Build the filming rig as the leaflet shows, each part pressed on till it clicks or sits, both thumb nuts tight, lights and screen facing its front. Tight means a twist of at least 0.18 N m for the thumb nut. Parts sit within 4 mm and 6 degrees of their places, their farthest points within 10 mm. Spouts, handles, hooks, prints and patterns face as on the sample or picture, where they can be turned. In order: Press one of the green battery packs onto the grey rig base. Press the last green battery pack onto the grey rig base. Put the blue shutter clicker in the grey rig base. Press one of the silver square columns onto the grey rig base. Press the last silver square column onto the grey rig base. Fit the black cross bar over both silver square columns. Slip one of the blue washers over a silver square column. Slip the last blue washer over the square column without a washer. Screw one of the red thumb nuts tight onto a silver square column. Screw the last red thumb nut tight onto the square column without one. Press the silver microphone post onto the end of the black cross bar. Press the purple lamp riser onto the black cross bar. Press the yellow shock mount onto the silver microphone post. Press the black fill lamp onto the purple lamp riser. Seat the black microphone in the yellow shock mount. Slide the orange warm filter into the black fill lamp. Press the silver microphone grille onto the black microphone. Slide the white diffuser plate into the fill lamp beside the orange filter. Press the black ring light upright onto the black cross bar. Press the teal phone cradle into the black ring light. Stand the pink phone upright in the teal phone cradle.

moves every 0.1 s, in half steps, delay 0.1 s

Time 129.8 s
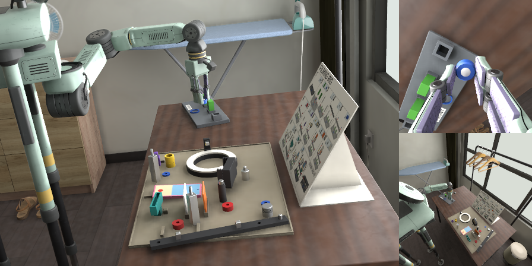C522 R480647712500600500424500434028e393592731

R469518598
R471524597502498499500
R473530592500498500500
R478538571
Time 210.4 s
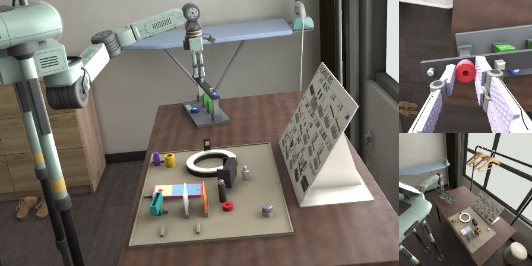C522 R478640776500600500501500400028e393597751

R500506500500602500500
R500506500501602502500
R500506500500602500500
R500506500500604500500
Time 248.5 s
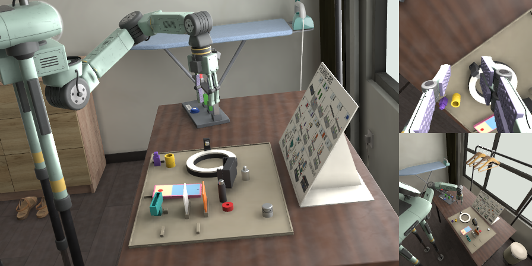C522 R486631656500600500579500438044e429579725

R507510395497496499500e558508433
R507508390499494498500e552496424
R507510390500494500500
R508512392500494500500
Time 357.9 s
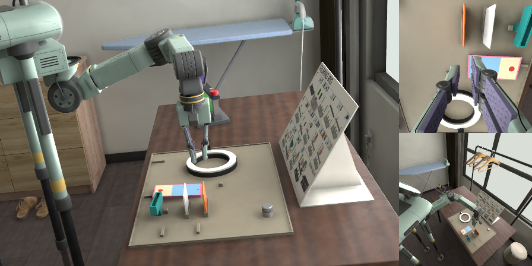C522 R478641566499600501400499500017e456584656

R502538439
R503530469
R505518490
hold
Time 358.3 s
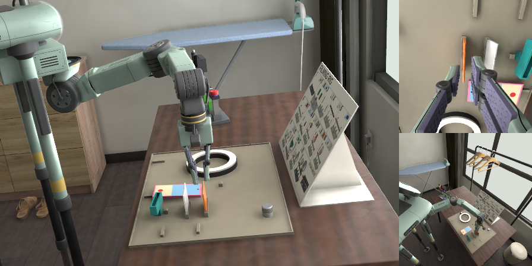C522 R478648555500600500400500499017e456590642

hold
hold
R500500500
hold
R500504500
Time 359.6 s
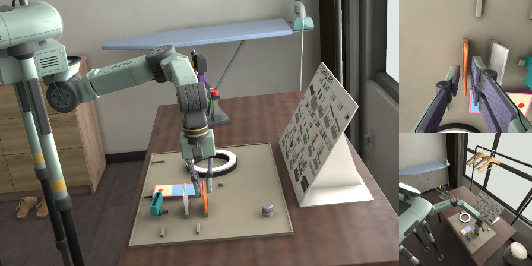C522 R479657555500600500400500499017e457594643

R500500500500500500483
hold
hold
hold
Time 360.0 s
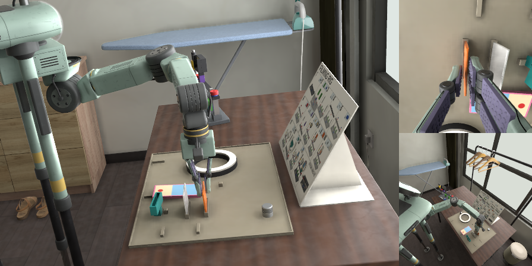C522 R479657555500600500400500499006e457594643

hold
hold
hold
hold
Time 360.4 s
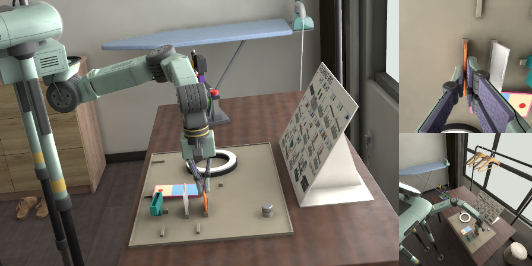C522 R479657555500600500400500500002e457594643

hold
hold
R500484500
R499468503
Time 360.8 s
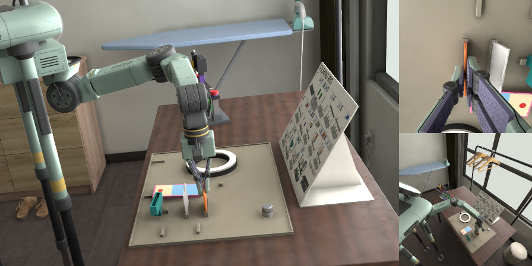C522 R479657555500600500400500501002e457594643

R498454518
R499452537
R501452564500498500500
R501454587
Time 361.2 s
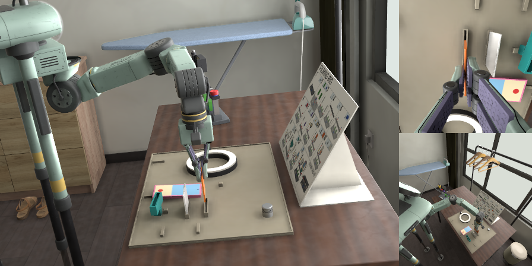C522 R479647561500600500400500499002e457590647

R503458597501496502500
R502462600
R501466598503496501500
R500466601e490494592
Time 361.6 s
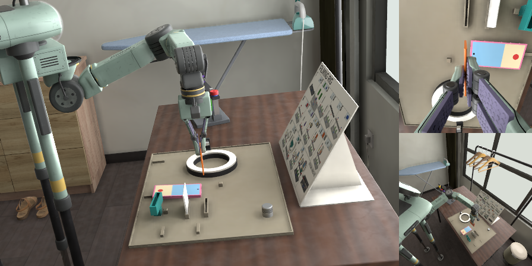C522 R479638582500600499400500497002e456583667

R501468603501498502500e490510592
R501472603501496502500e483508590
R501472603
R501472603503498501500
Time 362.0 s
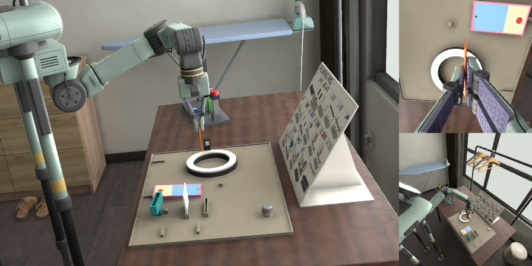C522 R479631604500600499400500494002e453583688

R503472604500496500500
R503474602
R501474604503496501500
R501474603
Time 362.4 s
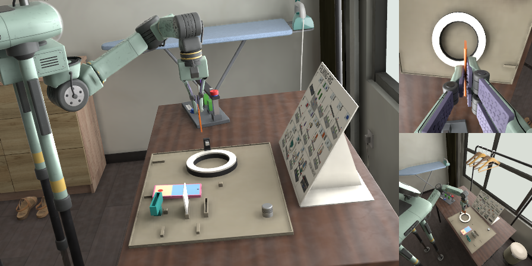C522 R479625627501600499400501492002e445581707

R501474603501498502500e447492568
R501476603500496500500e441490565
R501476604
R501476604501498502500
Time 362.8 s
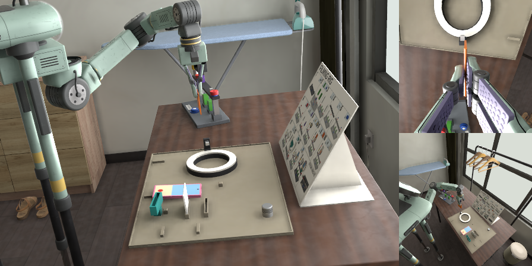C522 R479619650501600500401501489002e433580722

R501478604501496502500
R501478604
R501476604502496499500
R501478603
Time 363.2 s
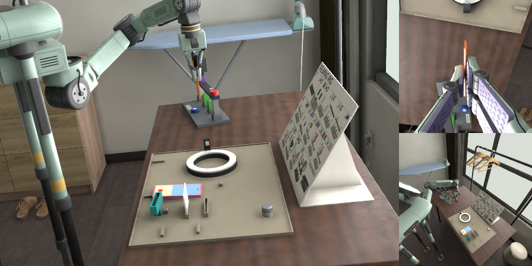C522 R479614673500600499401500487002e421582733

R501478604502498499500e445492530
R501480604503496501500e449492524
R501480603e449484517
R501480604500496500500e447476514
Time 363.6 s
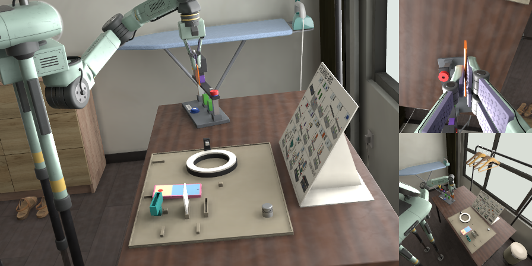C522 R479609696500600500401500484002e409581740

R500480607e456486513
R501480604502496499500e469498510
R501484603e478502509
R501482603502496499500
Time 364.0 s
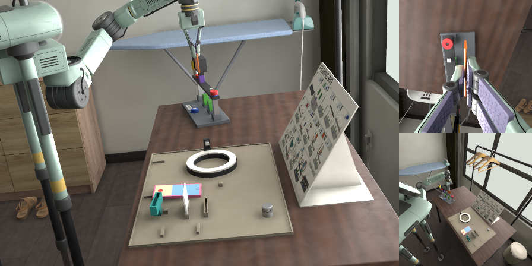C522 R479605719500600500402500482002e400579743

R501484603
R501484604500496500500
R503486602
R503488602502498499500
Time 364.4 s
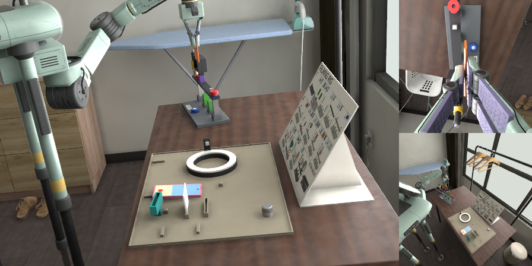C522 R479601742500600499402500479002e398579744

R501494592504496499500
R501498575
R501508549
R503516520
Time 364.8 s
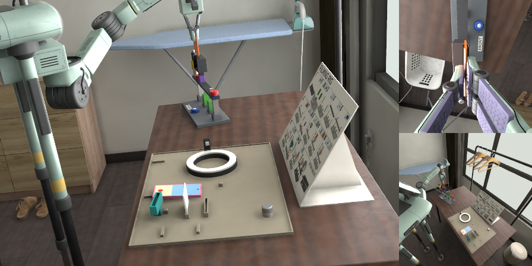C522 R479600761501600499403501477002e399579743

R502512506
hold
R502500499
hold
hold
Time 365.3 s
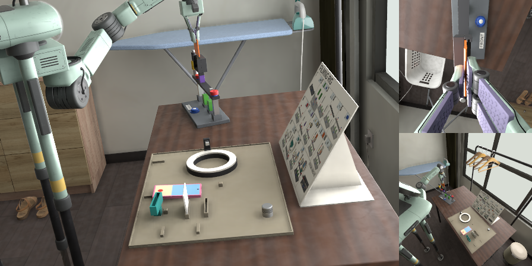C522 R479602762501600500403501477002e400580744

R500506500498500501500
R501512502496500501500
R501516502
R500516500
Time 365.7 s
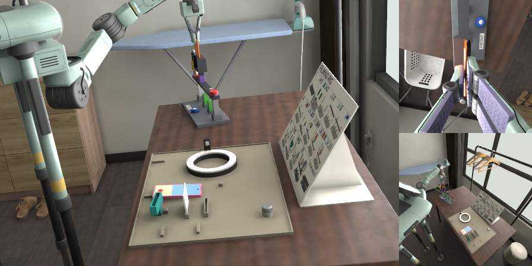C522 R480603762500600499403500478002e400581744

R500510500
hold
hold
hold
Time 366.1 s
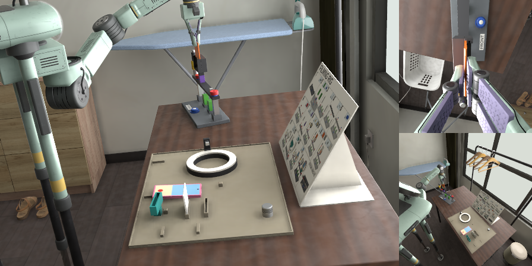C522 R480606763500600498403500478002e399582745

R500510500
R500520500e491500504
R500528500e486494503
R500530500e487502505
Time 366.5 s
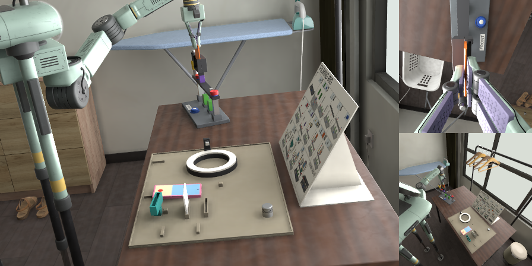C522 R480609763500600499403500477002e399582745

R500532500e490510508
R500530500
R500526500
R500520500
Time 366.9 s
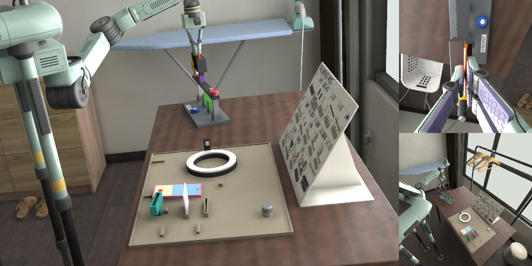C522 R480615763500600498403500477002e396583746

R500510500
hold
hold
hold
R502500499500500500510
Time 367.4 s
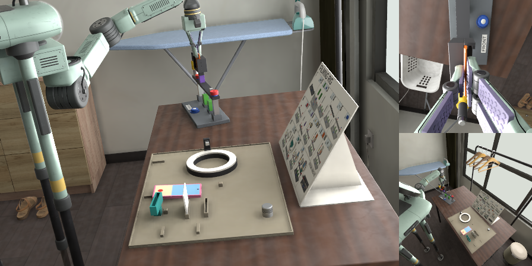C522 R480617762500600499403500478002e395584747

R502500499500500500507
hold
hold
R500496500
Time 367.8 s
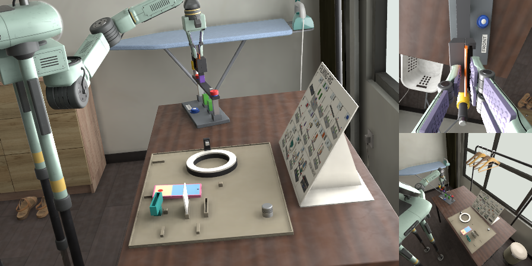C522 R480617762500600499403500477013e395584747

R500484500
R500468500
R499460498
R499462498
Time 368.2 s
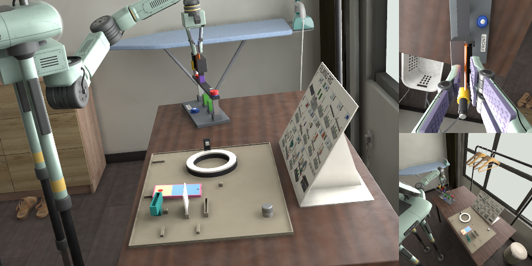C522 R480612762500600499403500478013e396583746

R498478501
hold
hold
hold
hold
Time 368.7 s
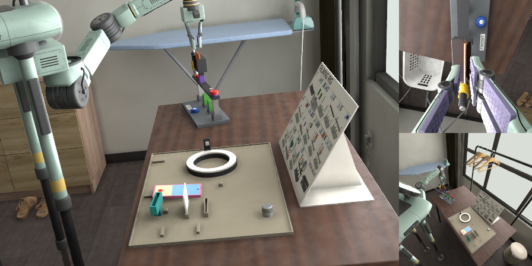C522 R480608762500600499403500478013e397580745

hold
R501502502
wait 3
B500497500
B502490499
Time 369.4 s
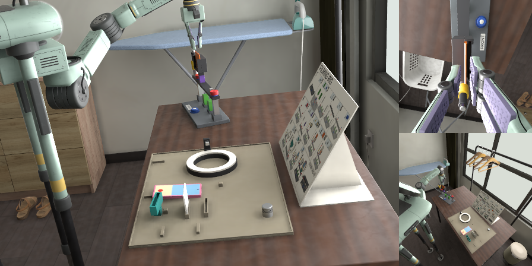C522 R480608763500600499403500478013e397580745

B505481498
B506473497
B507469497
B507468497
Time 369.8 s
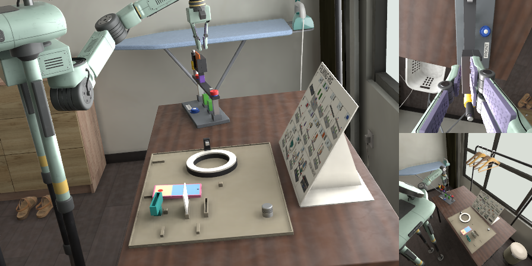C522 R487608754500600499402500478013e403580739

B506472497
B504480498
B502490499
hold
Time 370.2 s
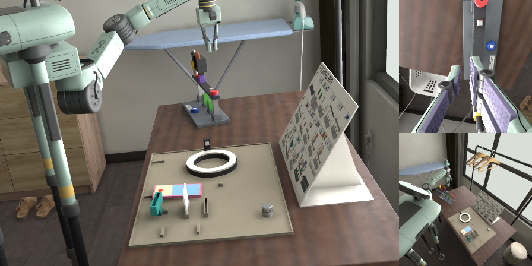C522 R495608744500600499402500479013e412580728

hold
hold
hold
R501498497
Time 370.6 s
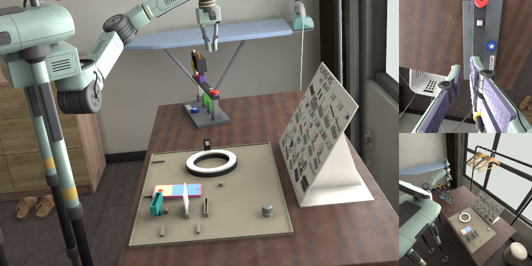C522 R495608745500600499402500479013e412580728

R500490489500498500500
R503482475500496500528
R507482446500494500500
R510490419500490500500
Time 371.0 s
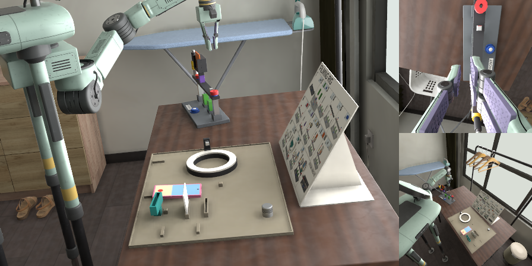C522 R495606741500600499403500477016e412579727

R510498404500488500500
R512504397500488500500
R511508393500488500500
R511512395498486501500
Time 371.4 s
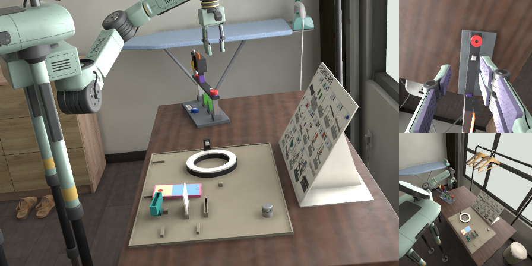C522 R498606719500600500405500468041e413577726

R511514395498486501500
R511516395498488501500
R513518394498488501500
R513518399500486500500
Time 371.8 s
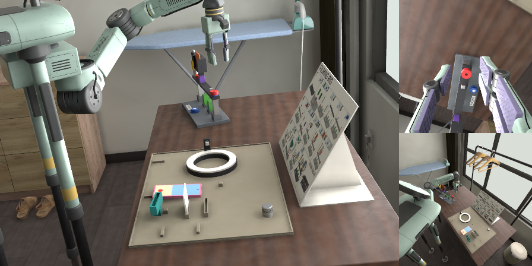C522 R500609696500600500409500459041e417575724

R512520397499486498500
R511520400497488499500
R510520398498488501500e548504475
R510520398498488501500e558516473
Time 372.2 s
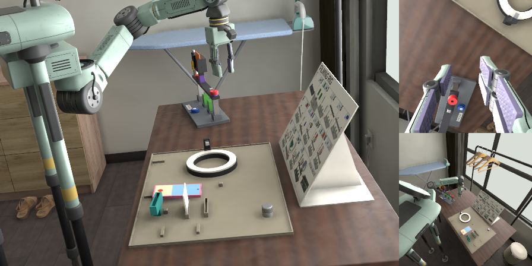C522 R503613673500600500413500450041e425573718

R512522397500488500500e556510466
R513524399500488500500
R512524397500488500500e558512456
R513524399497486499500e563526457
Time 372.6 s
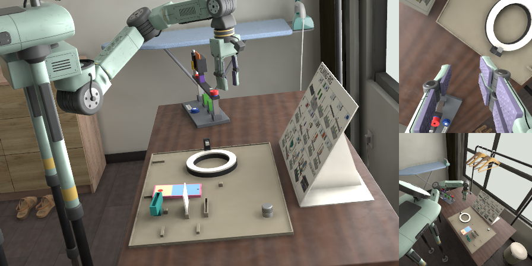C522 R505618650500600500419500442041e438574711

R513526399497486499500e559518452
R511526400500488500500
R509526400500488500500
R511526400499488498500
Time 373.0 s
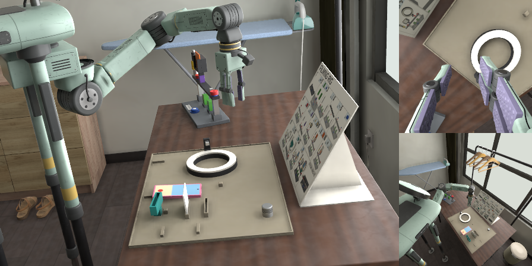C522 R508624628500600500425500434041e451577699

R513526399499488498500
R513528399497488499500
R510530398498488501500
R511530400500488500500
